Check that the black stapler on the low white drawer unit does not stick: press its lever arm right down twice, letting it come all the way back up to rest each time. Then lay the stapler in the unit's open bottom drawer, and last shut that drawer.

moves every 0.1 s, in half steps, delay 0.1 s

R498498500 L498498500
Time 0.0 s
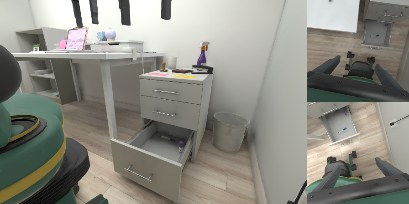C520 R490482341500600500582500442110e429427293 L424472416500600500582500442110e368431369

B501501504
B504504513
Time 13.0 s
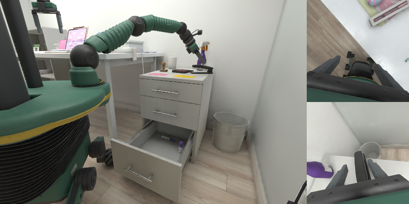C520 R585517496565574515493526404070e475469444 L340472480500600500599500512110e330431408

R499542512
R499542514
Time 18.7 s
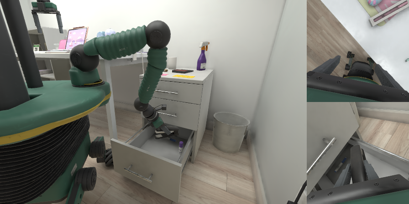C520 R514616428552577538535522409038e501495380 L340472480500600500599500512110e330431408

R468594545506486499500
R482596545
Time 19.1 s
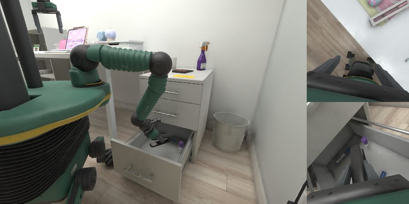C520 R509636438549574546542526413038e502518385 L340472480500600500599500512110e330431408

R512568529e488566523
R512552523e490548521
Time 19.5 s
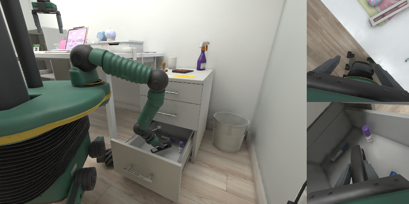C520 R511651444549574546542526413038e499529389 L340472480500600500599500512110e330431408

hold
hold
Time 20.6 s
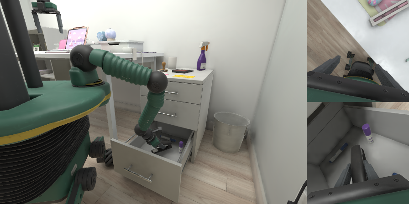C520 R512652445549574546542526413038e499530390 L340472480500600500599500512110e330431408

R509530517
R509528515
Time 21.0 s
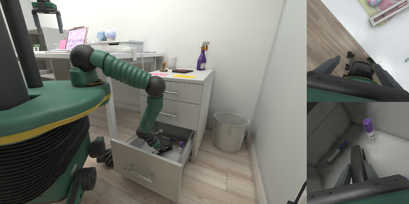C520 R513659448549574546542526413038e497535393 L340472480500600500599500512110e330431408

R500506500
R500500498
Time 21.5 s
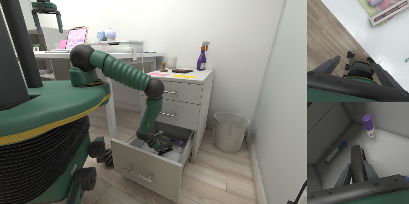C520 R514660448549574546542526413038e497537393 L340472480500600500599500512110e330431408

R500496500
hold
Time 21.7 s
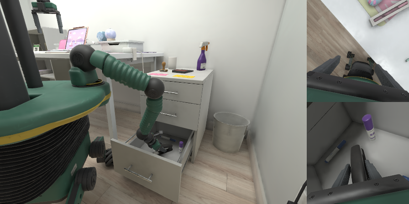C520 R513660448549574546542526413061e497537394 L340472480500600500599500512110e330431408

hold
hold
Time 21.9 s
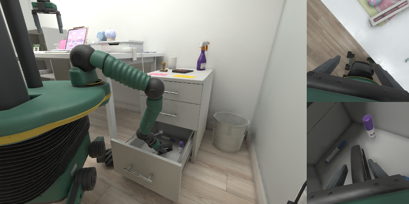C520 R514660448549574546542526413066e497537394 L340472480500600500599500512110e330431408

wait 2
R503470492
R506442482
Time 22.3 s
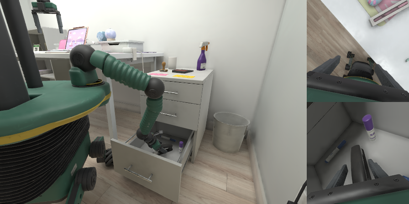C520 R514658447549574546542526413066e497535393 L340472480500600500599500512110e330431408

R505418468498496500500e523426470
R500408458494492499500e521410464
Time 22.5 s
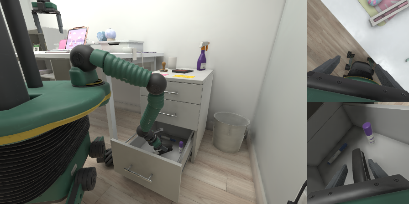C520 R514650445549574546543526413066e500527390 L340472480500600500599500512110e330431408

R493406441490484499500
R488412431486476501500
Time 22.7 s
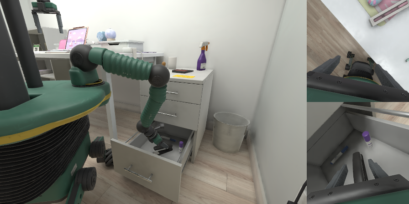C520 R514641439547576546547522415066e502516387 L340472480500600500599500512110e330431408

R485416422484472501500
R481420418484472501500
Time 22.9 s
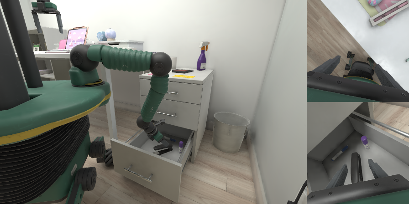C520 R513632431542578546555518419066e502505384 L340472480500600500599500512110e330431408

R479422416484472501500
R477424414484472501500
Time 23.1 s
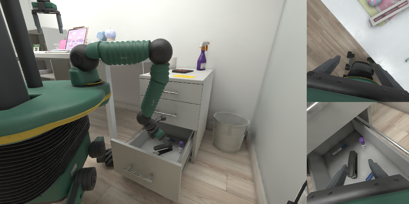C520 R511625422538581545563513424066e501494380 L340472480500600500599500512110e330431408

R474432411484472501500
R466440405482474502500e468414481
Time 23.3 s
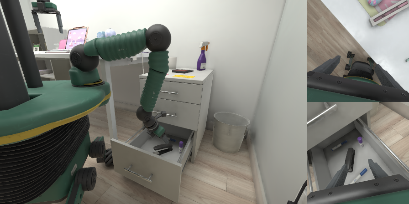C520 R508617413534583544570509430066e498484377 L340472480500600500599500512110e330431408

R461452398477476506500e469424491
R455464396475480510500e470436495
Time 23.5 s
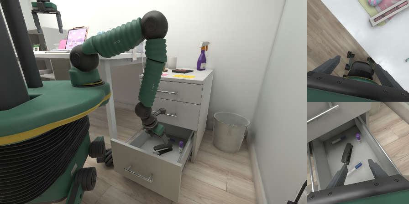C520 R505612403529587540576504435066e495475376 L340472480500600500599500512110e330431408

R451476393475482510500e481454506
R447484393475482510500e487470509
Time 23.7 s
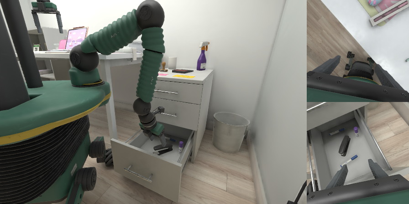C520 R500610392524591534580501440066e492470376 L340472480500600500599500512110e330431408

R442500401473480510500
R439520414473482512500
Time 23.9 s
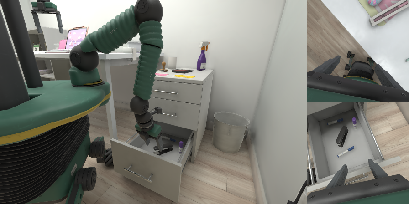C520 R495610382519594527584499446066e492469376 L340472480500600500599500512110e330431408

R444546447477486512500
R454564480485492513500
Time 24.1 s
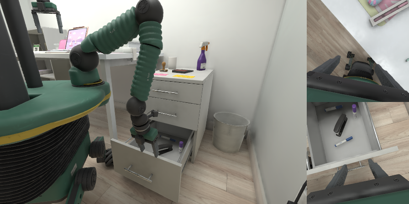C520 R489614376514597520587498450066e494473378 L340472480500600500599500512110e330431408

R466566503491496511500
R475552512493498507500
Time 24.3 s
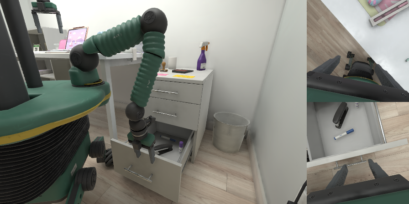C520 R485621376510598517588500452066e498480380 L340472480500600500599500512110e330431408

R487528509
hold
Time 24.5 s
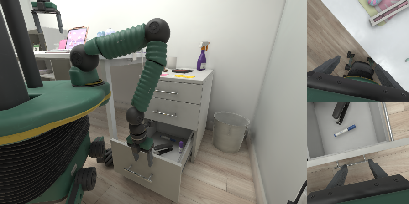C520 R484625377508598515588500452066e500485383 L340472480500600500599500512110e330431408

hold
hold
hold
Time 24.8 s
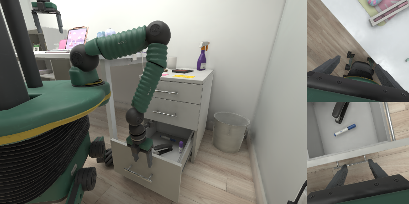C520 R484625377508599515588500452066e500485383 L340472480500600500599500512110e330431408

R509498515504500496500
R517498534510500495500
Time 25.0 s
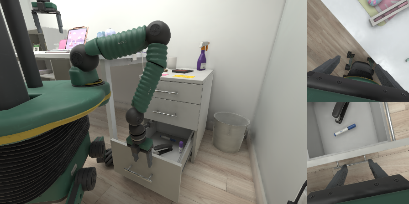C520 R484625378509598516588500452066e500485383 L340472480500600500599500512110e330431408

R529498555517500491500
R542498572523500488500
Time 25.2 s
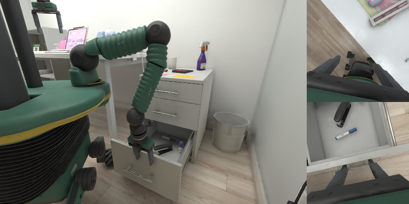C520 R486625382511597521588500452066e500485383 L340472480500600500599500512110e330431408

R556498597530500482500
R559498601532500481500e503518486
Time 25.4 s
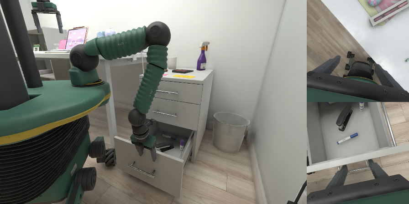C520 R492626392516594530588500452066e500487382 L340472480500600500599500512110e330431408

R559496605532500481500e503528486
R559496603532500481500
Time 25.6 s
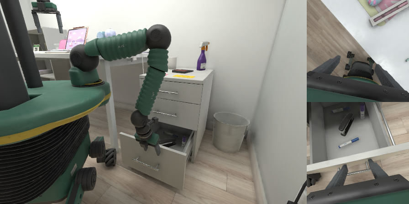C520 R498626403522589541588500452066e500489380 L340472480500600500599500512110e330431408

R559494603532500481500
R557492603532500483500
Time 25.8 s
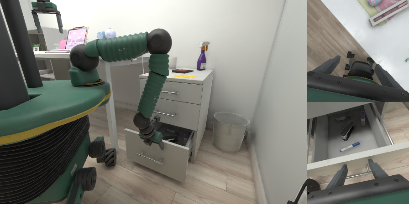C520 R504626414528582551588500452066e501494380 L340472480500600500599500512110e330431408

R557492603532500483500
R558492601529500484500e504546500
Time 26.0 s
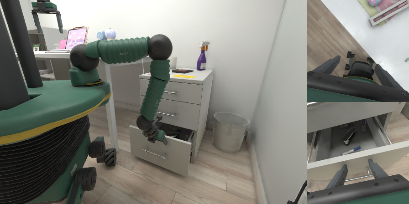C520 R509626424532574559588500452066e502498381 L340472480500600500599500512110e330431408

R554492597519500490500
R551494589
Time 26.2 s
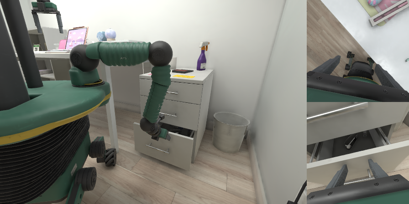C520 R515625435535567565588501452066e502502382 L340472480500600500599500512110e330431408

R543496580
R536496567
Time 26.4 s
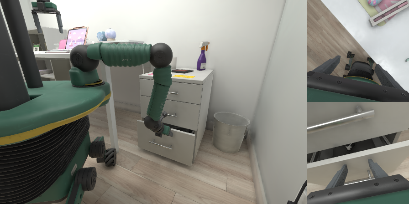C520 R520625444535567565588501452066e503502388 L340472480500600500599500512110e330431408

R528496551
R521496536
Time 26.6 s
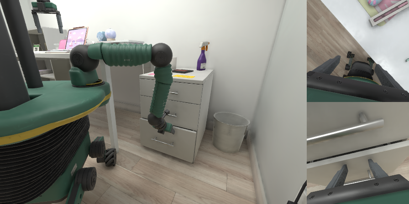C520 R523625450535567565588500452066e503502392 L340472480500600500599500512110e330431408

R510496519
hold
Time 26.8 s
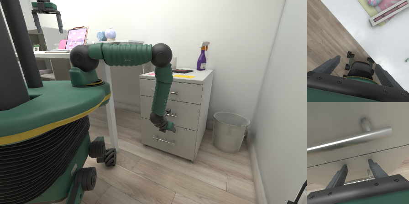C520 R524625452535567565588500452066e503502393 L340472480500600500599500512110e330431408

hold
R486486479500500498540
